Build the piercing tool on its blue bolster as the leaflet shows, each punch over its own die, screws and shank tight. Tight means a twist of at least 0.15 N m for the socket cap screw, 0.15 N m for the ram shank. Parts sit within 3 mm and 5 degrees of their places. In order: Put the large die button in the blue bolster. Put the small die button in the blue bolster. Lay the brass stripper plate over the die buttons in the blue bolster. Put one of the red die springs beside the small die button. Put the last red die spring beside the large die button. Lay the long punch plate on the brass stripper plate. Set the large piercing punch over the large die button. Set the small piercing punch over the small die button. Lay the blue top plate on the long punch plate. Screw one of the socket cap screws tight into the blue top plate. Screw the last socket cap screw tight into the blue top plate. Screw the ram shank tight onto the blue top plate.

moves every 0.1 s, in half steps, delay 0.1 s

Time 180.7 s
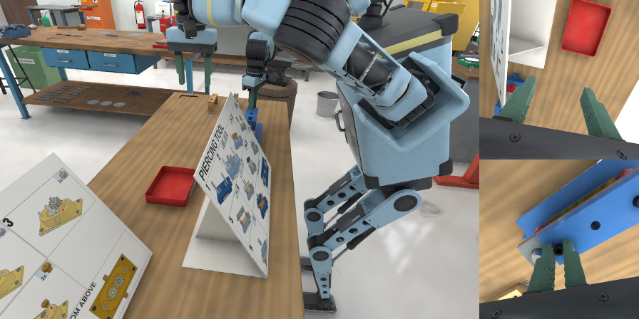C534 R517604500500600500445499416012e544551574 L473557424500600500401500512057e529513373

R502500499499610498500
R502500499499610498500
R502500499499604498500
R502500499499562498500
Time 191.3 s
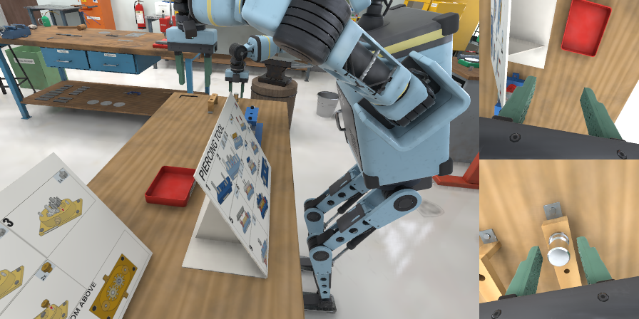C534 R500623576500600500599500488045e574559600 L473557424500600500401500512057e529513373

hold
R500500500500500500460
R500500500500500500460
R500500500500500500462
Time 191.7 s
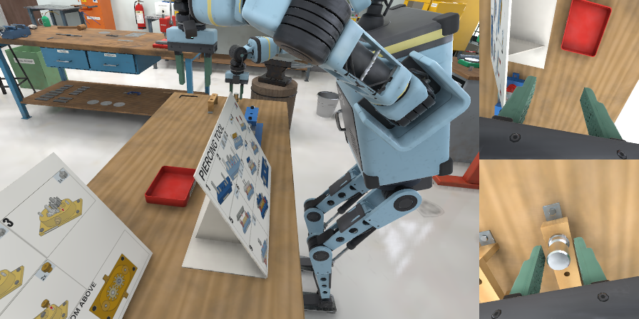C534 R500624576500600500599500488024e574559600 L473556424500600500401500512057e529513373

hold
hold
hold
R500472500
R502444493500494500500
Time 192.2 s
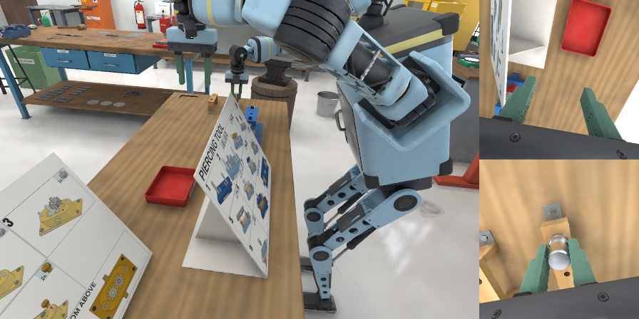C534 R500623576500600500599500488024e574559600 L473557424500600500401500512057e529513373

R506432465500472500500
R512436436500446500500
R512446417500430500500
R514460410499424498500e475482487
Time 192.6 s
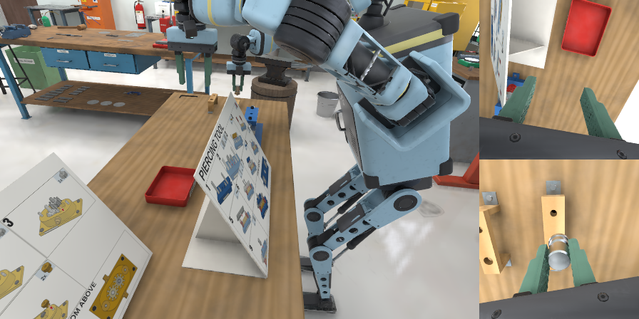C534 R502609566499600500599501516024e574555600 L473556424500600500401500512057e529513373

R515468407499422498500e469484482
R516468409500422500500e466486479
R515466407500422500500
R518468409499422498500
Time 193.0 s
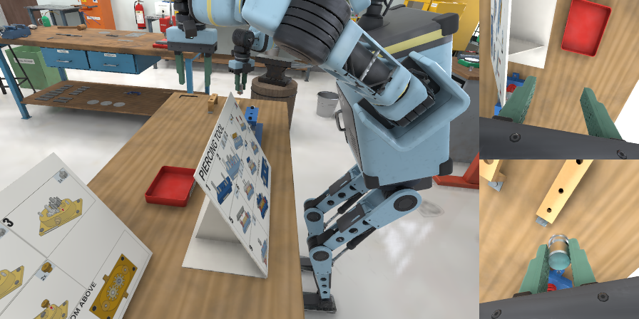C534 R505602546500600500573500569024e567552596 L473557425500600500401500512057e529513373

R516466409500422500500
R515468407500422500500
R515468407500422500500
R515468407500422500500e454478453
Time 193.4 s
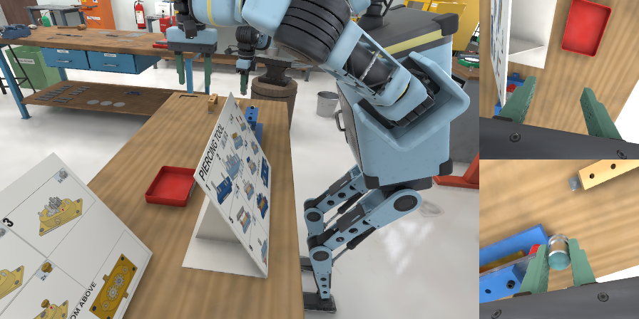C534 R509595526500600500521500598024e558550589 L473556425500600500401500512057e529513373

R514468410500422500500
R514466410499422498500
R516466409499422498500
R516472409500424500500
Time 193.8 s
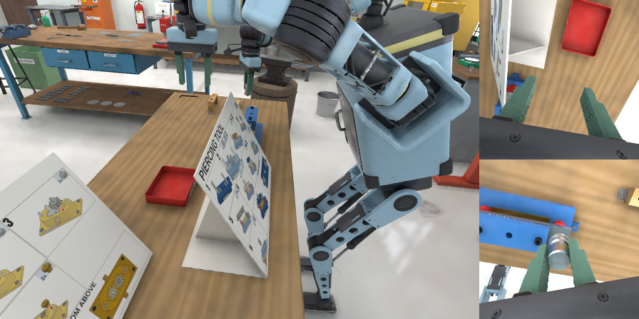C534 R513587503500600500456500590024e545545574 L473557424500600500401500512057e529513373

R516494416500428500500
R512518429498438501500
R507542456498462501500
R503552482500484500500e493522490
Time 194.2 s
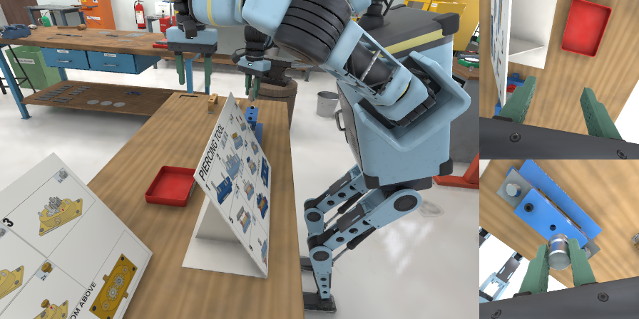C534 R515588489500600500423500563024e539546564 L473557424500600500401500512057e529513373

R501536496
hold
hold
hold
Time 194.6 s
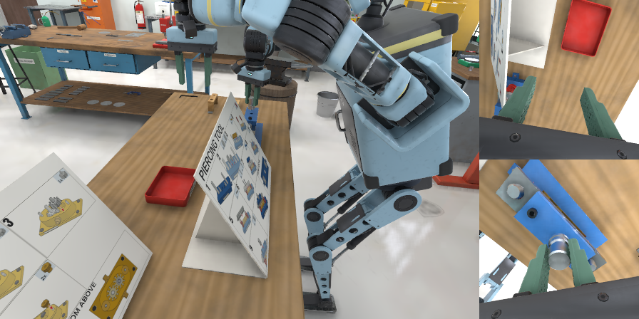C534 R515595488500600500420500560024e537549562 L473556425500600500401500512057e529513373

R502510499
R504520499
R502522499
R500516500
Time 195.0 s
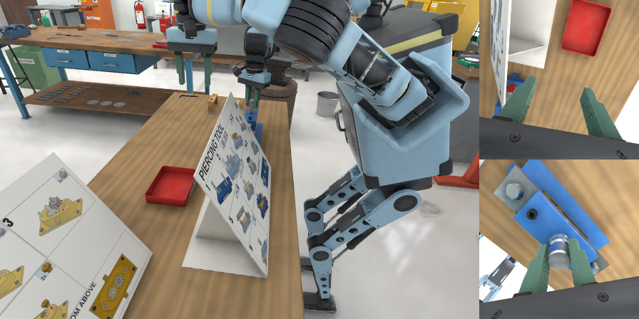C534 R516597488500600500420500560024e537550562 L473557424500600500401500512057e529513373

R500508500
hold
hold
R501504502500544500500
R501504502500588500500
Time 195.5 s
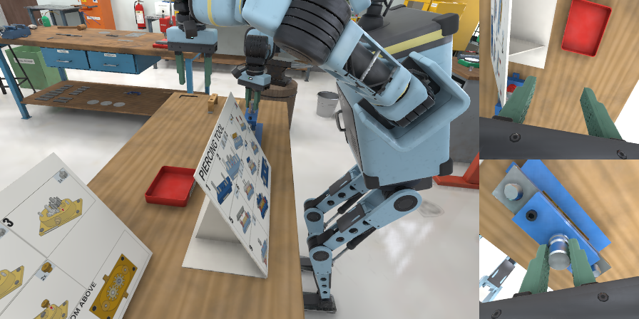C534 R516599487500600500420500560024e537551563 L473556424500600500401500512057e529513373

R500504500500604500500
R500504500500608500500e501496502
R500504500500608500500
R500504500500608500500
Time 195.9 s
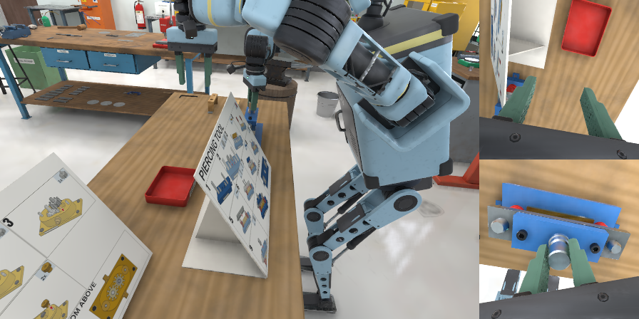C534 R516599487500600500479500598024e537550563 L473557425500600500401500512057e529514373

R500504500498606501500
R500504500498606501500e503496503
R500504500498606501500
R500504500498606501500
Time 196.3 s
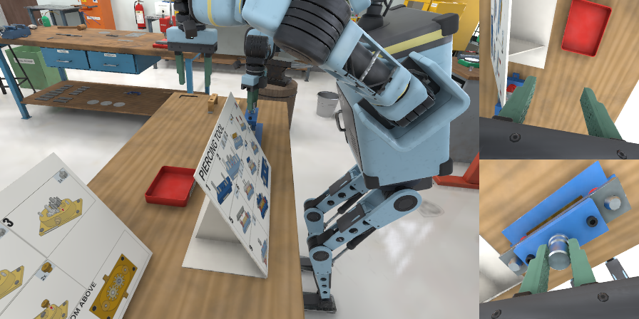C534 R516599487500600500564500577024e538549563 L473556424500600500401500512057e529513373

R500504500498608501500
R500504500498606501500e501494504
R500504500498606501500
R500504500498608501500
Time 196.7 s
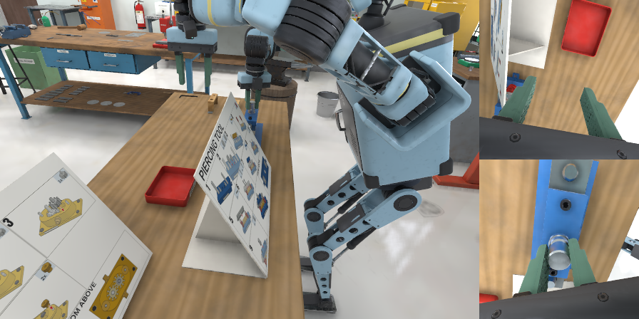C534 R516599487500600500600500508024e538548563 L473557424500600500401500512057e529513373

R500504500500606500500
R500504500500606500500
R500502500498606501500e501496504
R500502500499606498500
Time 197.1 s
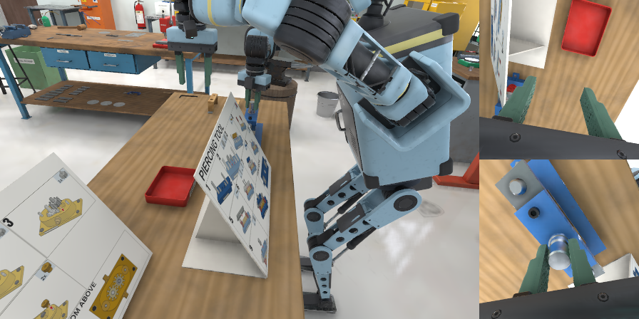C534 R516599487500600500575500434024e538548563 L473556424500600500401500512057e529513373

R500502500499606498500
R500502500500606500500e503490501
R500502500500606500500
R500502500497606499500
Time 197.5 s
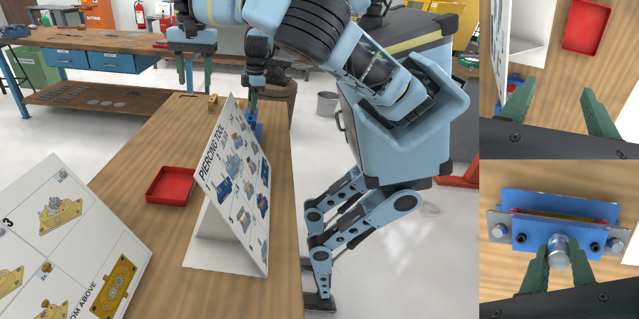C534 R516599488500600500505500400024e538546563 L473556424500600500401500512057e529513373

R500502500498606501500
R500502500500606500500
R500502500499604498500e501490502
R500502500498604501500
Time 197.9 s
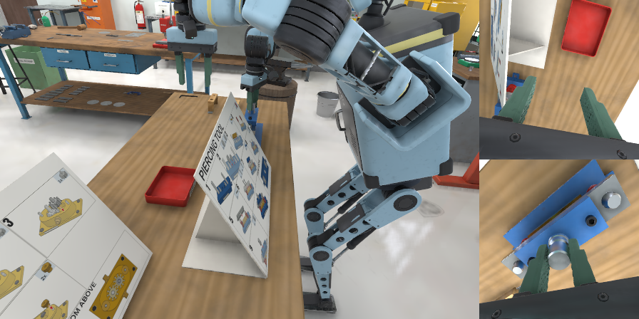C534 R516599487500600500439500421024e538546563 L473557424500600500401500512057e529513373

R500502500500606500500
R500502500499598498500
R500502500498562501500
hold
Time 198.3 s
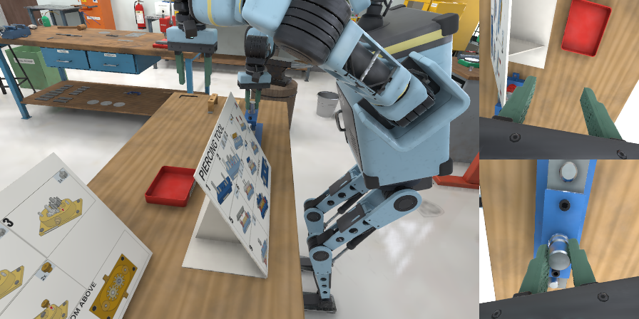C534 R516599488500600500400500492024e538544563 L473556424500600500401500512057e529513373

hold
R500502500500500500500
hold
R500502500500498500510
R500502500500498500508
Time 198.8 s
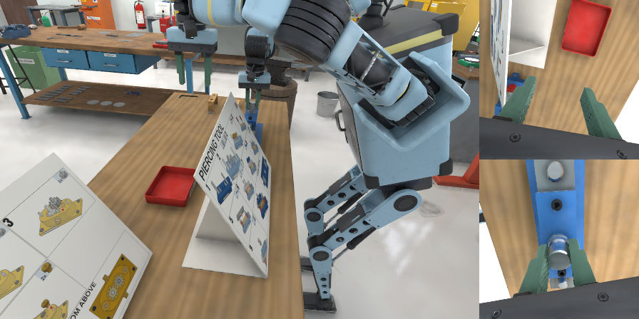C534 R516599488500600500400500496028e538544563 L473556424500600500401500512057e529513373

hold
hold
R500500500500492500500
R500500500500454500500
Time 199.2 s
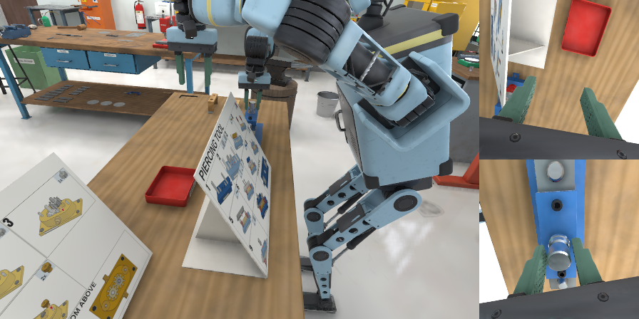C534 R516599487500600500400500495032e538544563 L473556424500600500401500512057e529513373

R500500500500412500500
R501500502500394500500e501502502
R501500502500390500500
R500500500501390502500
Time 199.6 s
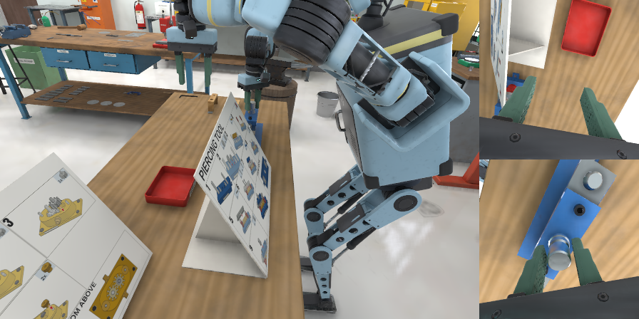C534 R516599488500600500423500436032e538545563 L473557424500600500401500512057e529513373

R500500500501390502500
R500500500500390500500
R500500500500392500500
R500500500500390500500e500500500
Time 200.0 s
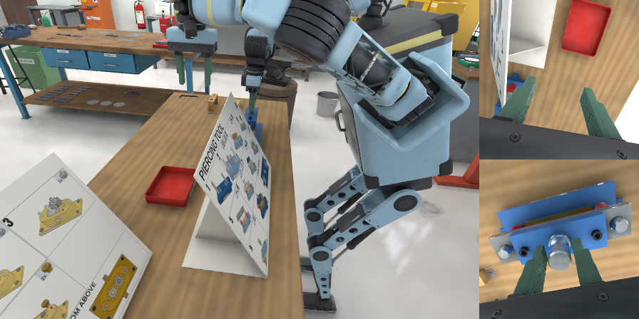C534 R516599488500600500496500400032e538547563 L473556424500600500401500512057e529513373

R500500500500390500500
R498500501501390502500
R500500500501392502500
R500500500500390500500
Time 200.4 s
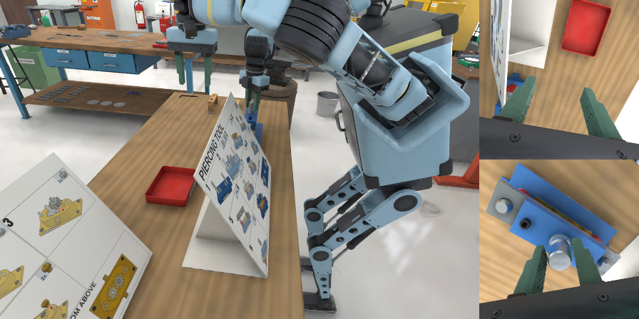C534 R516599488500600500571500429032e538548563 L473556424500600500401500512057e529513373

R500500500500388500500
R500500500500390500500e500500500
R500500500500392500500
R500500500500390500500
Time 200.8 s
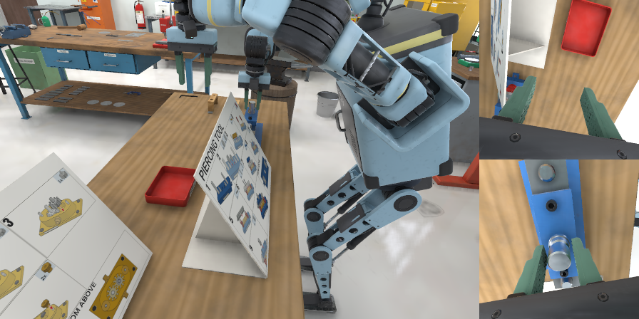C534 R516599488500600500600500505032e538549563 L473557424500600500401500512057e529514373

R500500500500390500500
R500500500500390500500
R500500500501390502500e500498500
R500500500501390502500
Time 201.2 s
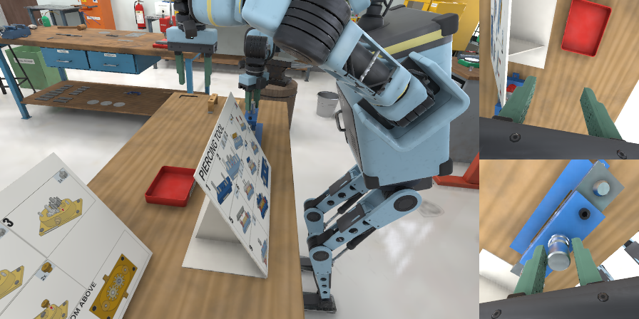C534 R516599488500600500563500577032e538550563 L473557424500600500401500512057e529513373

R500498500500390500500
R500500500500390500500
R500500500500390500500
R500500500502390499500
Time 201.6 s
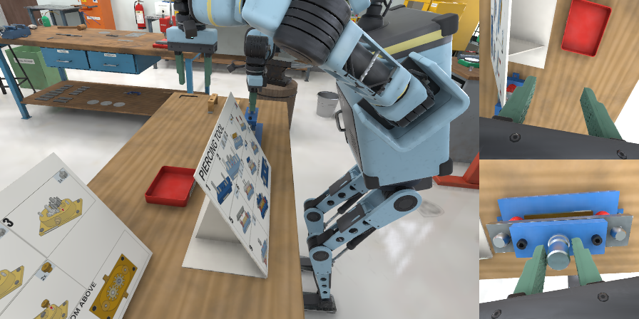C534 R516599488500600500485500599032e538551563 L473556424500600500401500512057e529514373

R500500500501390502500e499498498
R500500500501390502500
R500500500500398500500
R500500500500438500500
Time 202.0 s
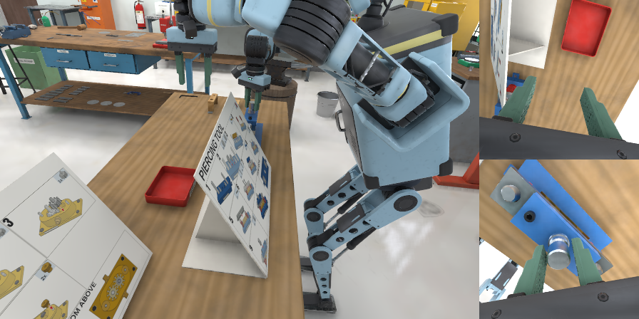C534 R516599488500600500417500556032e538551563 L473556424500600500401500512057e529514373

R500500500500478500500
hold
R500500500500500500468
hold
